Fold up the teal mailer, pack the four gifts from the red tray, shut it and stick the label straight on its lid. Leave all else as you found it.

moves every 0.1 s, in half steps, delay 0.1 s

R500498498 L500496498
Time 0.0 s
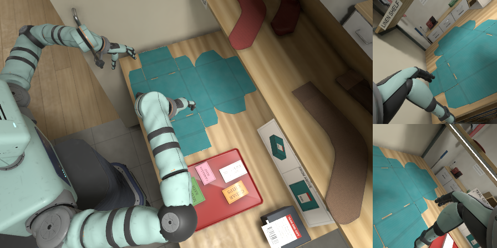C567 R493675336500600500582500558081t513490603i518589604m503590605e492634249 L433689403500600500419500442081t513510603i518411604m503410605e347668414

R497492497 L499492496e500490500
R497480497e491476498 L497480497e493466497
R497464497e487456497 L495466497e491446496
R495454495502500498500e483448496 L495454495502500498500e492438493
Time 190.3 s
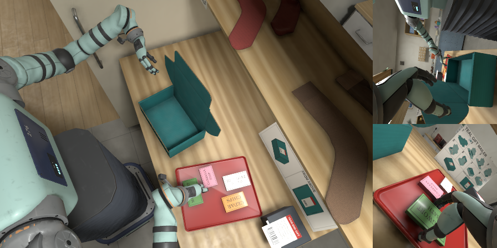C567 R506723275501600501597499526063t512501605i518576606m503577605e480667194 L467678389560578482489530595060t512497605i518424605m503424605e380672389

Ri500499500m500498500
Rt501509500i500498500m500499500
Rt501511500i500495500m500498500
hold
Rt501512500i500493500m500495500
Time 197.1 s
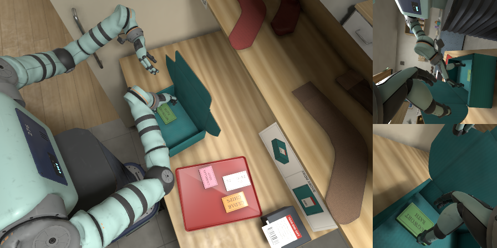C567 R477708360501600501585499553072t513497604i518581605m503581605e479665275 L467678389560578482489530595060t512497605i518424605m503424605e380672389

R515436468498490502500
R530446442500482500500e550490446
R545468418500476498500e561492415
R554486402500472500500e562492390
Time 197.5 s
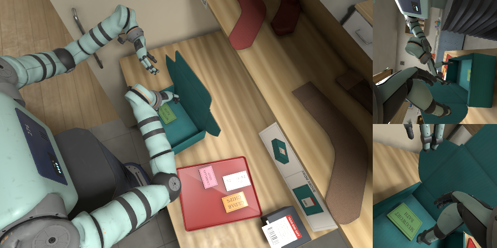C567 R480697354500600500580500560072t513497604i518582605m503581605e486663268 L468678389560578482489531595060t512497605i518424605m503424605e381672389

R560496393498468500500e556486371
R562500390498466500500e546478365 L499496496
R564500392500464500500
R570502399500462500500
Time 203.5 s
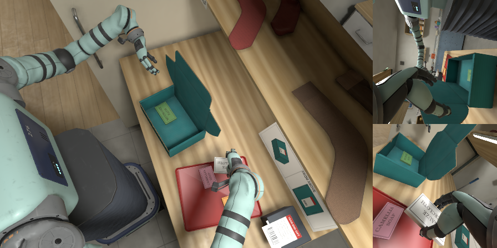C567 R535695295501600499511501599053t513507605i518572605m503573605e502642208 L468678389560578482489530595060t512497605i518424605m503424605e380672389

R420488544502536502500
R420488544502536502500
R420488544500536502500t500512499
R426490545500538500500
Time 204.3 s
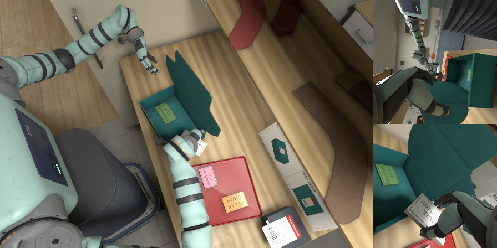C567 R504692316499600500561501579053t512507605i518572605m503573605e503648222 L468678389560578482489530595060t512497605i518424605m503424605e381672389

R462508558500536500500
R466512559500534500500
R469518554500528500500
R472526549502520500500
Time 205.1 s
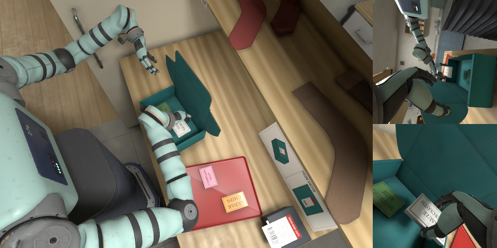C567 R491701337500600500584500554053t512507605i518572605m503573605e496660253 L468678389560578482489530595060t512497605i518424605m503424605e380672389

hold
hold
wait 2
R501496496
hold
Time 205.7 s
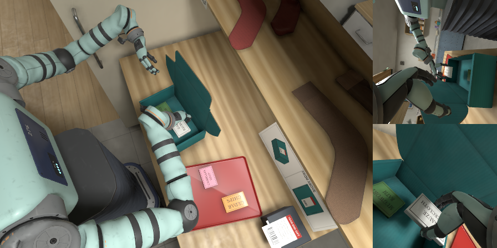C567 R491701337499600500584500554053t512507605i518572605m503573605e496660252 L468678389560578482489530595060t512497605i518424605m503424605e380672389

hold
hold
R499528496500502498500
R501558496
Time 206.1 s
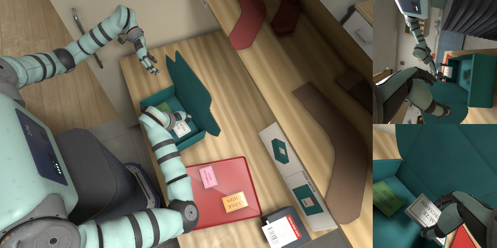C567 R492700336499600500584500554053t512507605i518572605m503573605e496660252 L468678389560578482489530595060t512497605i518424605m503424605e380672389

R502568498500502500500
R502566498
R501556496
R499544496e492508502
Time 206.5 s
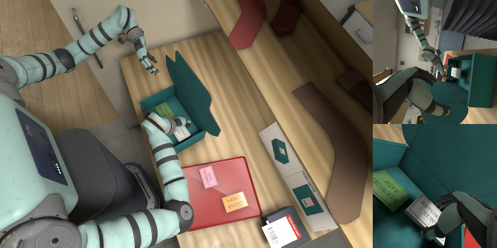C567 R492715336500600500585500553053t512507605i518572605m503573605e492665252 L468678389560578482489530595060t512497605i518424605m503424605e380672389

R499530496
R499518496t500509500i500494500m500497500
R498508498t500503500i500498500m500499500
R500502498t500499500i500501500m500501500
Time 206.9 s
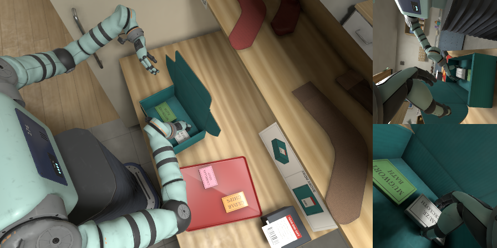C567 R492723336500600500585500553053t512507605i518572605m503573605e491667251 L468678389560578482489530595060t512497605i518424605m503424605e380672389

Rt500499500m500501500
Rt500499500i500502500m500502500
Rt500498500i500503500m500503500
Rt500494500i500506500m500507500
Rt500492500i500507500m500509500
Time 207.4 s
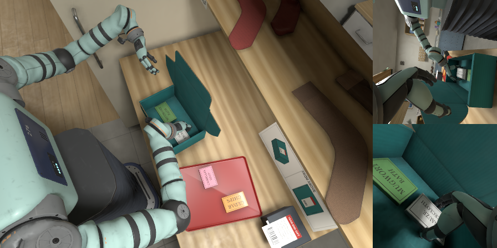C567 R492723336500600500585500553059t512504605i518575605m503575605e490667252 L468678389560578482489530595060t512497605i518424605m503424605e380672389

Rt500494500i500505500m500509500
Rm500506499
hold
Rm500498500
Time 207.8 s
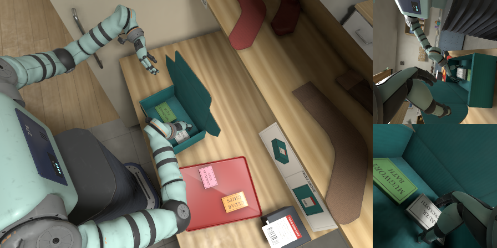C567 R492723336500600500585500553073t512497605i518581605m503585605e490667252 L468678389560578482489530595060t512497605i518424605m503424605e381672389

Rm500496500
hold
hold
R500468498
R500438498
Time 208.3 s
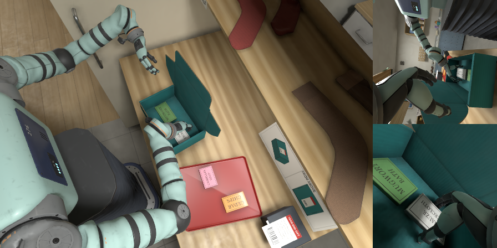C567 R492723336500600500585500553072t512497605i518581605m503581605e490667252 L468678389560578482489530595060t512497605i518424605m503424605e380672389

R498418498
R499408494e523468503
R505410485500492500500
R514422470500482500500
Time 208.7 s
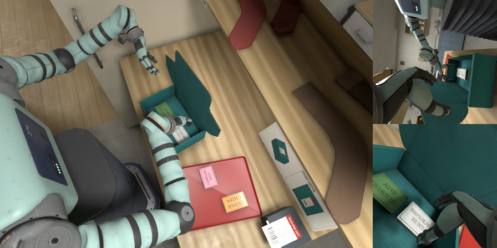C567 R492707336500600500585500553072t512497605i518581605m503581605e494663251 L468678389560578482489530595060t512497605i518424605m503424605e380672389

R527446445500468500500
R536472422498454500500
R545490408498444500500
R554498402500442500500
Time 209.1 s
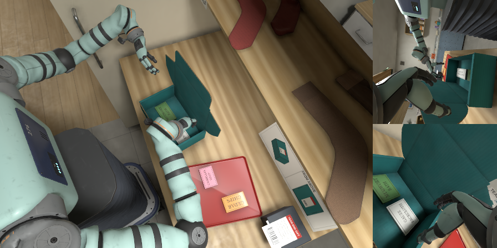C567 R498696325500600500570500571072t512497605i518581605m503581605e502654236 L468678389560578482489531595060t512497605i518424605m503424605e381672389

R562502402500444502500
R571504404500448502500
R577506405500452500500
R582506406500456500500
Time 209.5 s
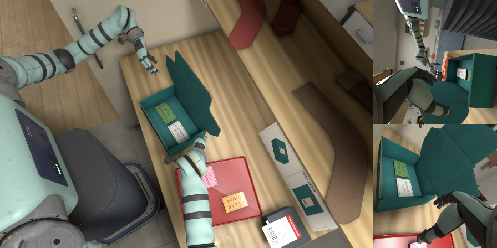C567 R511696305500600500535500594072t512497605i518581605m503581605e502642210 L468678389560578482489530595060t512497605i518424605m503424605e380672389

R584506408500458500500
R584504408500456500500
R580506409500456500500
R575508414500458500500
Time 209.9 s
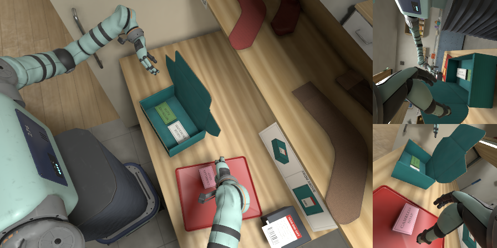C567 R530698284499600500503500600072t512497605i518581605m503581605e499635199 L468678389560578482489530595060t512497605i518424605m503424605e381672389

R562518427500464498500
R549528444500470498500
R531542463500480500500
R514548481498488500500
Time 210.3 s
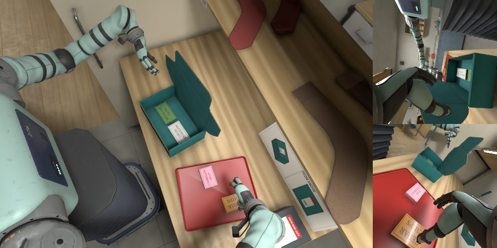C567 R545702268500600501476499597072t512497605i518581605m503581605e499640201 L468678389560578482489530595060t512497605i518424605m503424605e381672389

R503534493
R498510498
R496498501500500498500
hold
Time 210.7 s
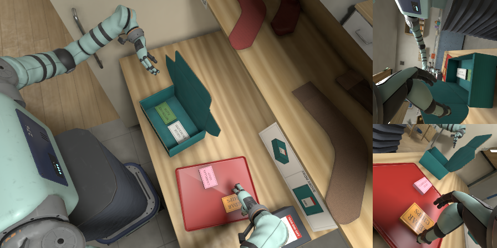C567 R547710265499600500471500596072t512497605i518581605m503581605e500644205 L468678389560578482489530595060t512497605i518424605m503424605e380672389

R496500501
R497520503
R497538507500502498500
R497542507
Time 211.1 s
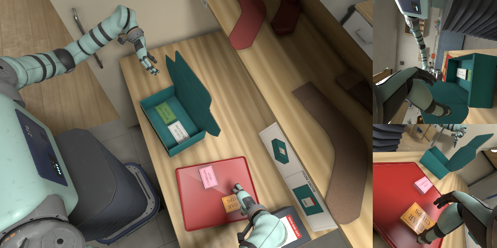C567 R547712265500600500471500596072t512497605i518581605m503581605e499646205 L468678389560578482489530595060t512497605i518424605m503424605e381672389

R497538505
R496534501
R496526499
R498514498
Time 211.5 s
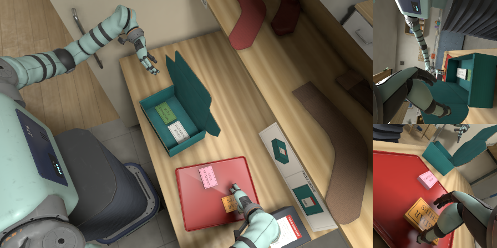C567 R547721266500600500471500596072t512497605i518581605m503581605e499651209 L468678389560578482489530595060t512497605i518424605m503424605e381672389

hold
R498496500
Rt500502500i500497500m500496501
Rt500508500i500492500m500491501
Rt500512500i500488500m500487500
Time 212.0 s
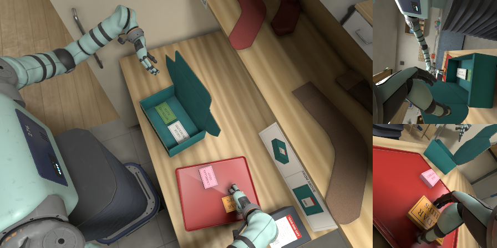C567 R547723266500600500471500596071t512497605i518581605m503580605e498652210 L468678389560578482489530595060t512497605i518424605m503424605e380672389

Rt500511500i500489500
Rt500504500i500496500m500495500
Rt500501500i499500500m501500500
Rt500505500i500498500m500499500
Rt500510500i500495500m500497500
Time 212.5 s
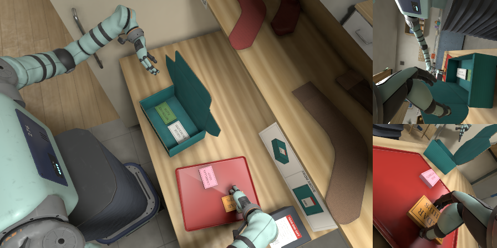C567 R547723266500600500471500596052t512506605i518571605m503571605e498652210 L468678389560578482489530595060t512497605i518424605m503424605e381672389

Rt501512500i500493500
Rm500495499
Ri500493499
hold
Rt500511499
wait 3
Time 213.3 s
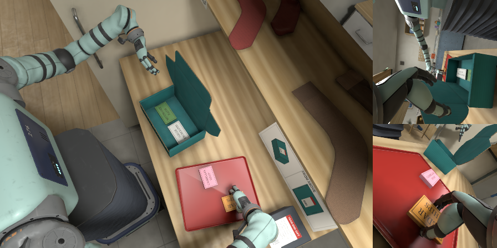C567 R547723266501600500471500596051t513506605i518570605m503570605e498652210 L468678389560578482489530595060t512497605i518424605m503424605e381672389

R496496501
hold
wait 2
R498476500
R498452500500502500500
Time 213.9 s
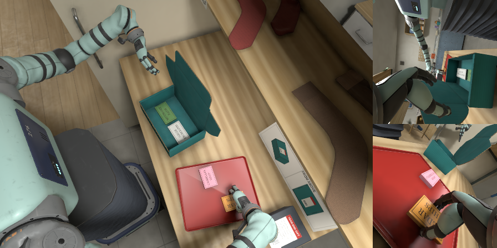C567 R547723267500600500471500596051t513506605i518570605m503570605e498652210 L468678389560578482489530595060t512497605i518424605m503424605e380672389

R498428498500508500500
R496412499500514500500
R488412509500518500500e502444463
R480420519500522500500
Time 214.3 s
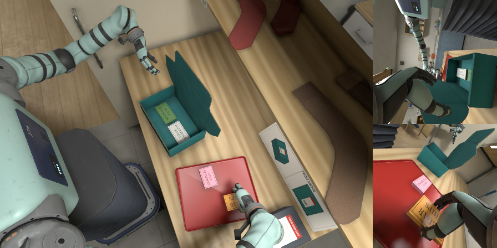C567 R547709267501600500477501597051t513506605i518570605m503570605e499644203 L468678389560578482489530595060t512497605i518424605m503424605e380672389

R465442536500526500500
R450462552502530502500
R438478565502534502500
R432486572502534500500
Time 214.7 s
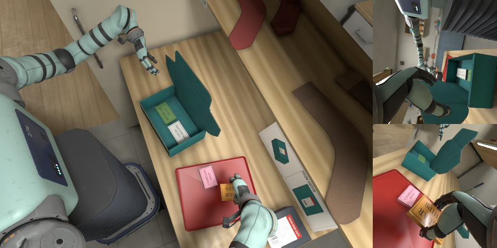C567 R539696274501600499497501600051t513506604i518570605m503570605e498635196 L468678389560578482489530595060t512497605i518424605m503424605e381672389

R428488575502534502500
R428488573500536502500
R430490573500536500500
R432490572502536500500
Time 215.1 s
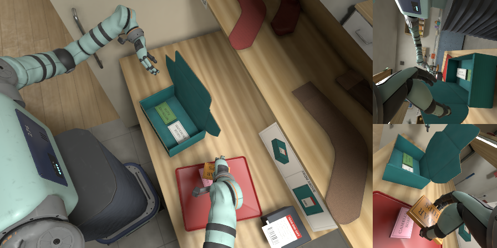C567 R524694290501600499523501597051t513506604i518570605m503570605e501632200 L468678389560578482489530595060t512497605i518424605m503424605e381672389

R432490574502536502500
R435488576502536500500
R437492577502534500500
R438494579500532500500
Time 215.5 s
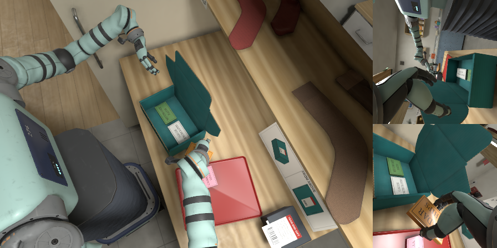C567 R510693307501600500548500588051t513506604i518570605m503570605e504640213 L468678389560578482489530595060t512497605i518424605m503424605e381672389

R440498583500530500500
R445500584502528500500
R447502585502526500500
R450504587500524500500
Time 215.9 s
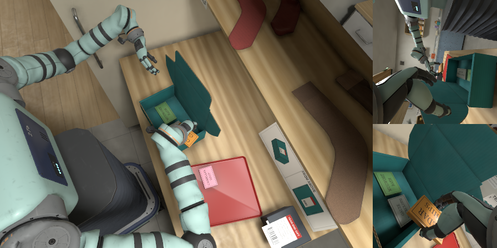C567 R497693325501600500566500575051t513506604i518570605m503570605e504648236 L468678389560578482489530595060t512497605i518424605m503424605e381672389

R450506587500524500500
R450506587502524500500e457510612
R452508580502522500500
R457514573502518500500
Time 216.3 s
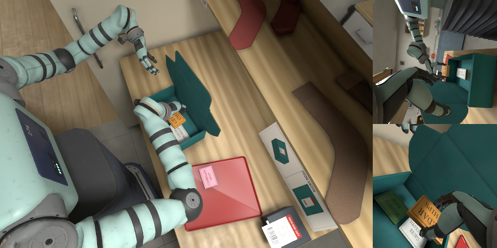C567 R486695345501600500579500561051t513506604i518570605m503570605e496652262 L468678389560578482489530595060t512497605i518424605m503424605e380672389

R464524561502512500500
R473530545502508500500
R484520522
hold
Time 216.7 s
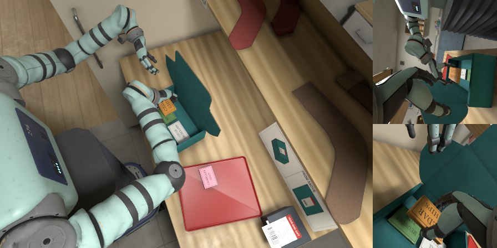C567 R478700360501600500585499552051t513506604i518570605m503570605e485654277 L468678389560578482489530595060t512497605i518424605m503424605e380672389

R502498498
hold
hold
hold
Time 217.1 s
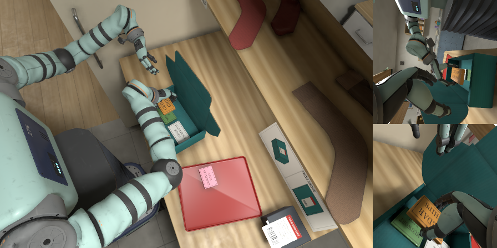C567 R477701361501600500585499552051t513506604i518570605m503570605e484655278 L468678389560578482489530595060t512497605i518424605m503424605e381672389

hold
R501498496
R501498494
hold
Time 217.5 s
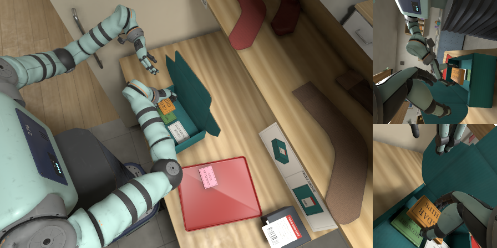C567 R477701361501600500585499552051t513506604i518570605m503570605e485655278 L468678389560578482489530595060t512497605i518424605m503424605e380672389

hold
hold
R500524498
R501550496498500502500
R501558496e489516498
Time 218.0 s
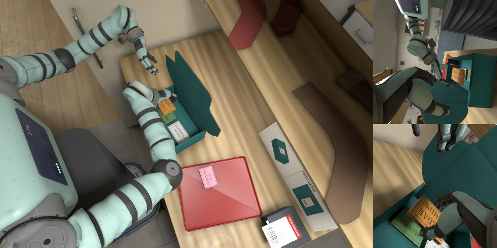C567 R478704360501600500585499552051t513506604i518570605m503570605e484656278 L468678389560578482489530595060t512497605i518424605m503424605e381672389

R501556496e488514501
R501546496e488512501
R499532496
R499522496
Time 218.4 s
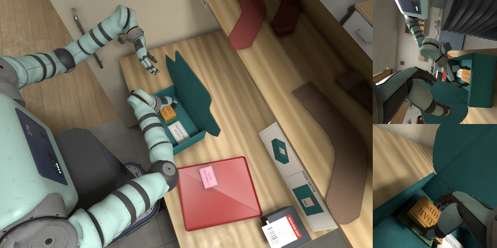C567 R478716360500600499585501552051t513506604i518570605m503570605e482659278 L468678389560578482489530595060t512497605i518424605m503424605e381672389

R499514496t500508500i500495500m500497500
R500506498t500503500i500498500m500499500
Rt500499500i500501500m500501500
R499498496t500499500i500501500m500501500
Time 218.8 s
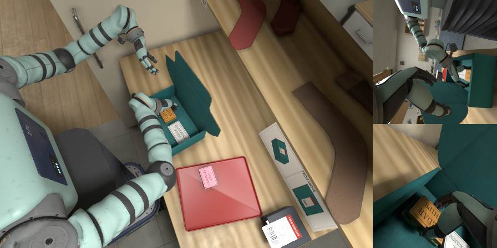C567 R478720360500600499585500552052t513506605i518570605m503570605e480661278 L468678389560578482489530595060t512497605i518424605m503424605e380672389

Rt500498500i500502500m500502500
Rt500498500i500503500m500503500
Rt500494500i500507500m500506500
Rt500494500i500508500m500508500
hold
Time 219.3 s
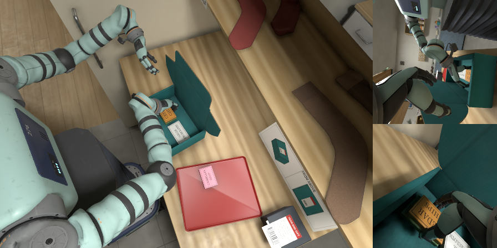C567 R478720360500600499585500552059t512502605i518574605m503574605e480661278 L468678389560578482489530595060t512497605i518424605m503424605e381672389

hold
hold
hold
R500468498t500501500
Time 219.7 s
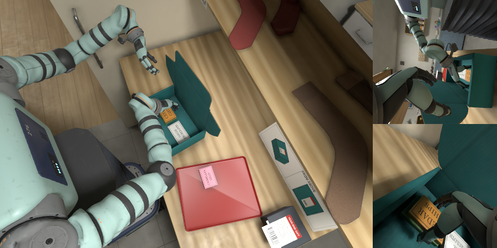C567 R478720360500600499585500552070t512498604i518580605m503580605e480661278 L468678389560578482489530595060t512497605i518424605m503424605e381672389

R500438498
R500418498e523472501
R501408494e525466501
R509416477500502500500e530474487
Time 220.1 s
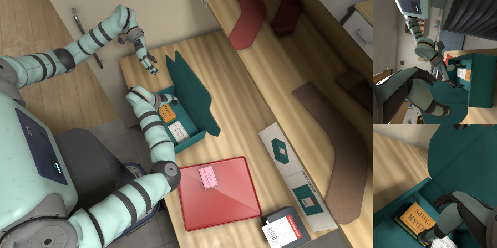C567 R478707360500600500585500552069t512499604i518580605m503580605e483657277 L468678389560578482489530595060t512497605i518424605m503424605e381672389

R523434456e536482468
R539462426500504500500e544494439
R552482402500506500500e549502414
R557494389498508500500e546504400
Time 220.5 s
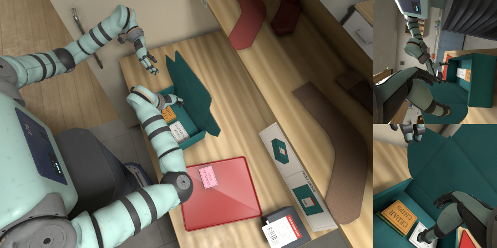C567 R484695349500600500586500550069t512499604i518580605m503580605e492653269 L468678389560578482489531595060t512497605i518424605m503424605e381672389

R559498387498508500500e540500395
R559500389498508500500e533494390
R559502389498508500500e524490388
R564504392498510500500e516484388
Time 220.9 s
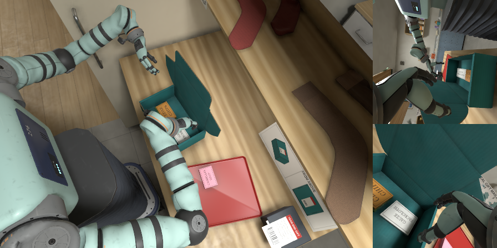C567 R498695325500600500589500546069t512499604i518580605m503580605e501653246 L468678389560578482489530595060t512497605i518424605m503424605e380672389

R567508393498512500500e507480392
R569512397500514500500e500478398
R569516403500516500500
R558524420498514500500
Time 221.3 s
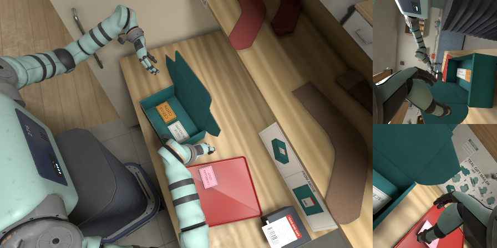C567 R513697302500600500593500537069t512499604i518580605m503580605e503649222 L468678389560578482489530595060t512497605i518424605m503424605e380672389

R546532439498512500500
R530546459500508498500
R516550478500504498500
R504532491
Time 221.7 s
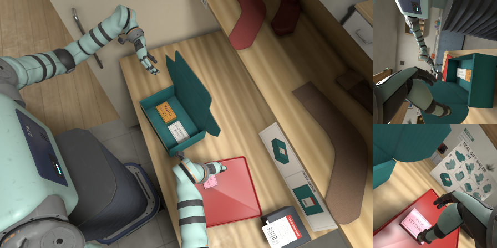C567 R522706290500600500595500530069t512499604i518580605m503580605e500649209 L468678389560578482489530595060t512497605i518424605m503424605e381672389

R499510496
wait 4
R498496500
hold
R498496500
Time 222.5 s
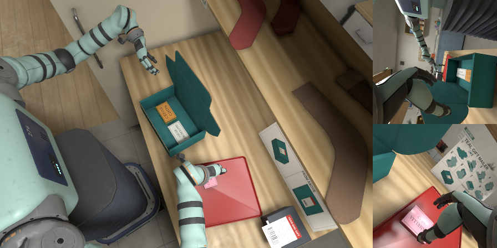C567 R522709290500600499596500530069t512499604i518580605m503580605e499651209 L468678389560578482489530595060t512497605i518424605m503424605e381672389

hold
hold
R498520500
R498542500500498500500
R498546500
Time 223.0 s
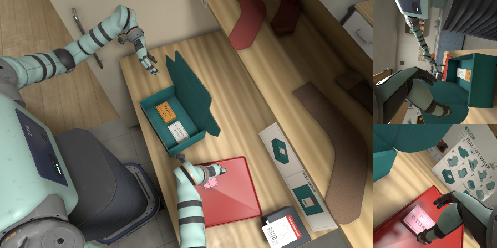C567 R522713290500600499595500530069t512499604i518580605m503580605e499652210 L468678389560578482489530595060t512497605i518424605m503424605e381672389

R498540498
R498534498e495512507
R498528498
R498514498
